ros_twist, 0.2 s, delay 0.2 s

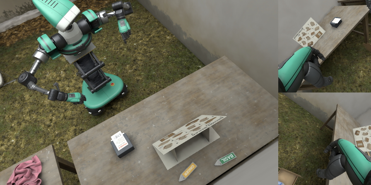R 545 -265 938, -1 0 -100, 32 95 0, 36, tips 15 12 125, 15 82 125, 6 43 74, -10 41 66, -21 39 59. L 472 251 1148, 0 1 -100, -90 43 0, 36, tips 15 -12 124, 15 -82 126, 7 -44 74, -10 -41 66, -21 -39 60. Base. Camera 1418 -230 2049, -48 25 -84, 63 77 -13

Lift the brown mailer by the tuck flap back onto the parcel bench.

right_twist: {linear: {x: 0.000, y: 0.000, z: 0.000}, angular: {x: 0.00, y: 0.00, z: 0.00}}
right_gripper: {position: 0.036}
right_thumb: {thumb_x: 0.000, thumb_y: 0.000, thumb_z: 0.000}
right_index: {index_x: 0.000, index_y: 0.000, index_z: 0.000}
right_middle: {middle_x: 0.000, middle_y: 0.000, middle_z: 0.000}
right_ring: {ring_x: 0.000, ring_y: 0.000, ring_z: 0.000}
right_little: {little_x: 0.000, little_y: 0.000, little_z: 0.000}
left_twist: {linear: {x: 0.000, y: 0.000, z: 0.000}, angular: {x: 0.00, y: 0.00, z: 0.00}}
left_gripper: {position: 0.036}
left_thumb: {thumb_x: 0.000, thumb_y: 0.000, thumb_z: 0.000}
left_index: {index_x: 0.000, index_y: 0.000, index_z: 0.000}
left_middle: {middle_x: 0.000, middle_y: 0.000, middle_z: 0.000}
left_ring: {ring_x: 0.000, ring_y: 0.000, ring_z: 0.000}
left_little: {little_x: 0.000, little_y: 0.000, little_z: 0.000}
cmd_vel: {linear: {x: -0.037, y: -0.072}, angular: {z: 0.10}}
